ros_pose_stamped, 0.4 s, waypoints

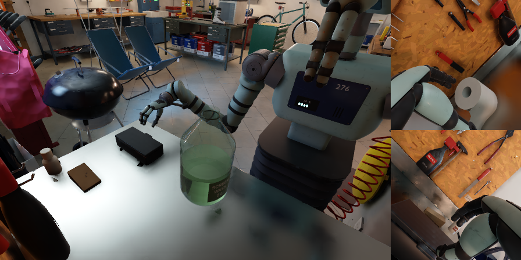R 347 -531 98, 59 0 -80, 80 -1 59, 44, tips 13 11 105, 18 68 105, 4 68 105. L 468 -4 470, 0 0 -100, -100 0 0, 81, tips 13 10 103, 18 -89 104, 3 -89 105. Camera 785 24 544, -67 -49 -56, -61 79 4
right_pose: {position: {x: 0.3466, y: -0.5311, z: 0.0982}, orientation: {x: 0.674, y: 0.669, z: 0.220, w: 0.222}}
right_gripper: {position: 0.0445}
right_thumb: {thumb_x: 0.0127, thumb_y: 0.0111, thumb_z: 0.1048}
right_index: {index_x: 0.0177, index_y: 0.0681, index_z: 0.1053}
right_middle: {middle_x: 0.0035, middle_y: 0.0682, middle_z: 0.1051}
left_pose: {position: {x: 0.4675, y: -0.0036, z: 0.4704}, orientation: {x: -0.707, y: 0.707, z: 0.001, w: 0.000}}
left_gripper: {position: 0.0806}
left_thumb: {thumb_x: 0.0127, thumb_y: 0.0103, thumb_z: 0.1033}
left_index: {index_x: 0.0178, index_y: -0.0890, index_z: 0.1043}
left_middle: {middle_x: 0.0034, middle_y: -0.0895, middle_z: 0.1053}

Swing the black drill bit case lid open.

right_pose: {position: {x: 0.3611, y: -0.5297, z: 0.0589}, orientation: {x: 0.657, y: 0.654, z: 0.265, w: 0.266}}
right_gripper: {position: 0.0453}
right_thumb: {thumb_x: 0.0128, thumb_y: 0.0108, thumb_z: 0.1047}
right_index: {index_x: 0.0176, index_y: 0.0682, index_z: 0.1045}
right_middle: {middle_x: 0.0035, middle_y: 0.0683, middle_z: 0.1050}
left_pose: {position: {x: 0.4676, y: -0.0034, z: 0.4704}, orientation: {x: -0.707, y: 0.707, z: 0.000, w: 0.000}}
